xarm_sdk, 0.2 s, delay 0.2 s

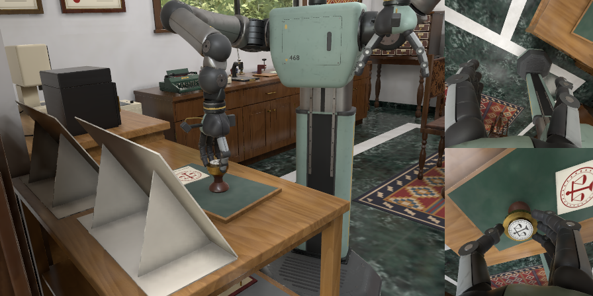R 562 -146 93, 0 -1 -100, -61 -79 1, 55, tips 0 -34 144, 23 29 145, 0 38 146, -23 30 146. L 404 270 331, 0 0 -100, 0 -100 0, 126, tips 0 76 145, 23 -74 147, 0 -74 147, -23 -74 147. Base. Camera 1417 334 447, -84 -45 -30, -46 89 -6
right.set_servo_cartesian([561.8, -146.4, 92.9, 179.2, -0.4, -37.8])
right.set_gripper_position(368)
right.move_thumb(0.0, -34.2, 143.9)
right.move_index(23.0, 29.1, 145.4)
right.move_middle(0.0, 38.0, 146.4)
right.move_ring(-23.0, 30.3, 145.5)
left.set_servo_cartesian([403.5, 270.0, 331.1, 180.0, 0.1, 0.0])
left.set_gripper_position(850)
left.move_thumb(0.0, 75.7, 144.9)
left.move_index(23.0, -74.1, 146.5)
left.move_middle(0.0, -74.1, 146.5)
left.move_ring(-23.0, -74.1, 146.5)
base.move(0.0, 0.0, 0.0)

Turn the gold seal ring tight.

right.set_servo_cartesian([561.2, -148.0, 89.0, 179.7, -0.5, -92.3])
right.set_gripper_position(266)
right.move_thumb(0.0, -7.6, 136.1)
right.move_index(23.0, 18.7, 143.4)
right.move_middle(0.0, 16.0, 142.5)
right.move_ring(-23.0, 18.0, 143.3)
left.set_servo_cartesian([403.7, 270.1, 331.1, 180.0, 0.2, 0.0])
base.move(0.0, 0.1, 0.0)
